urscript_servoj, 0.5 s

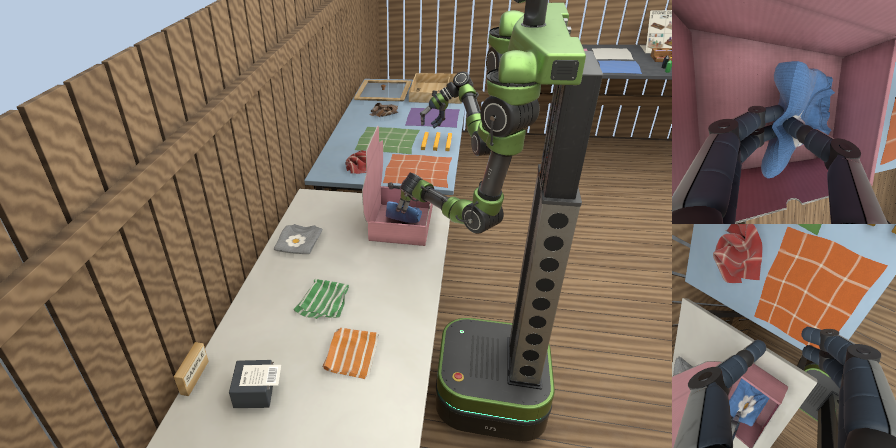R joints 68 12 108 60 -103 100, 381 -603 292, 37 -8 -92, -81 -51 -28, 40, tips 0 -29 146, 12 28 146, -12 28 147. L joints -41 3 87 44 -46 106, 442 -172 102, 29 -28 -92, -4 -96 28, 0, tips 0 7 141, 12 -9 145, -12 -10 145. Torso joints 757. Base. Camera 167 1668 1299, 24 -79 -56, -97 -25 -7
servoj([1.1933, 0.2060, 1.8928, 1.0555, -1.7935, 1.7441]) # right
rq_move(175) # right
set_thumb([0.000, -0.029, 0.146]) # right
set_index([0.012, 0.028, 0.146]) # right
set_middle([-0.012, 0.028, 0.147]) # right
servoj([-0.7179, 0.0475, 1.5220, 0.7592, -0.8058, 1.8547]) # left
rq_move(255) # left
set_thumb([0.000, 0.007, 0.141]) # left
set_index([0.012, -0.009, 0.145]) # left
set_middle([-0.012, -0.010, 0.145]) # left
set_torso([0.757])
set_base([0.000, 0.000, 0.0000])

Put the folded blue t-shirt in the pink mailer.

set_thumb([0.000, -0.029, 0.145]) # right
servoj([-0.6862, 0.0244, 1.4750, 0.7654, -0.7896, 1.7944]) # left
set_thumb([0.000, -0.008, 0.134]) # left
set_index([0.012, 0.006, 0.138]) # left
set_middle([-0.012, 0.005, 0.138]) # left
set_base([0.000, 0.000, -0.0001])
